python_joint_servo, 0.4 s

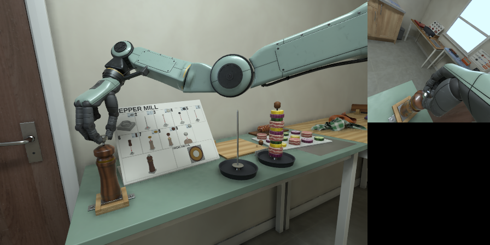R joints -1 68 44 36 -99 -66, 811 134 208, 0 0 -100, 23 97 0, 13, tips 19 40 148, 30 74 150, 8 71 149, -14 52 68. Torso joints 589. Base. Camera 404 488 325, 40 -90 -19, -92 -39 -6
arm.servo_j([-0.013, 1.183, 0.770, 0.636, -1.735, -1.149])
arm.gripper.move(0.013)
arm.move_thumb(0.019, 0.040, 0.148)
arm.move_index(0.030, 0.074, 0.150)
arm.move_middle(0.008, 0.071, 0.149)
arm.move_ring(-0.014, 0.052, 0.068)
torso.move(0.589)
base.move(0.000, 0.000, 0.000)

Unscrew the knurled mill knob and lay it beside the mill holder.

arm.servo_j([-0.011, 1.179, 0.782, 0.635, -1.744, -1.145])
arm.gripper.move(0.000)
arm.move_thumb(0.022, 0.070, 0.136)
arm.move_index(0.027, 0.055, 0.143)
arm.move_middle(0.008, 0.059, 0.144)
arm.move_ring(-0.013, 0.052, 0.068)
